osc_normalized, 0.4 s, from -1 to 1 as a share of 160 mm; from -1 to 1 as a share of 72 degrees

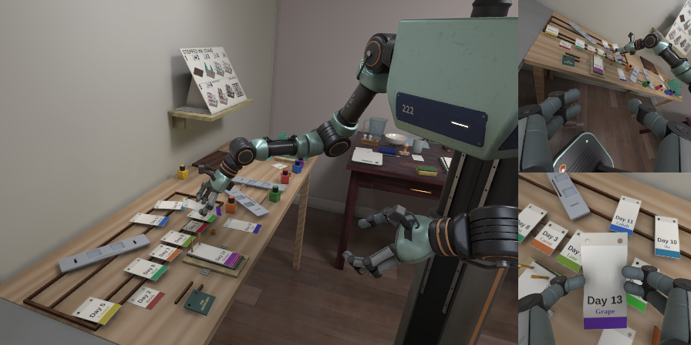R 540 -436 83, 54 -13 -83, -16 -99 5, 47, tips 0 -34 132, 12 29 130, -12 32 131. L 329 76 250, 36 -79 -50, -67 -59 45, 67, tips 0 43 142, 12 -41 143, -12 -41 143. Base. Camera 723 514 615, -34 -86 -39, -93 35 5

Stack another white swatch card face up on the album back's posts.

[-0.017, 0.320, 0.016, 0.062, 0.086, -0.135, 0.30, 0.000, 0.000, 0.000, 0.000, 0.000, 0.000, 0.000, 0.000, 0.000, 0.000, -0.002, 0.000, 0.000, 0.000, 0.000, -0.06, 0.000, 0.000, 0.000, 0.000, 0.000, 0.000, 0.000, 0.000, 0.000, 0.000, 0.000, 0.000]
